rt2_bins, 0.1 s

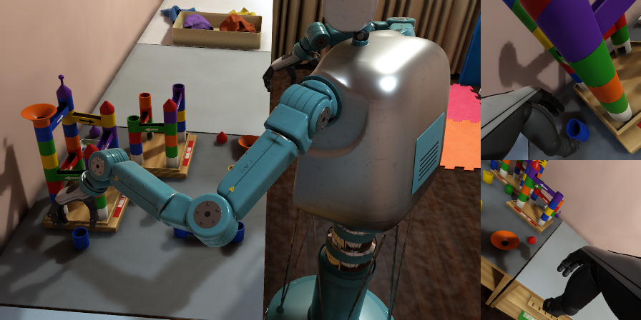R 460 -251 899, 0 0 -100, 87 50 0, 57, tips 15 11 124, 21 82 126, 4 83 126. L 484 577 824, 0 0 -100, -82 -58 0, 57, tips 15 -11 124, 22 -83 126, 4 -83 125. Base. Camera -381 1066 1663, 50 -66 -57, -78 -63 4

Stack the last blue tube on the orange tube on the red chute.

0 128 128 128 128 128 128 103 128 128 128 128 128 128 128 128 128 128 128 127 128 128 128 103 128 128 128 128 128 128 128 128 128 128 128 128
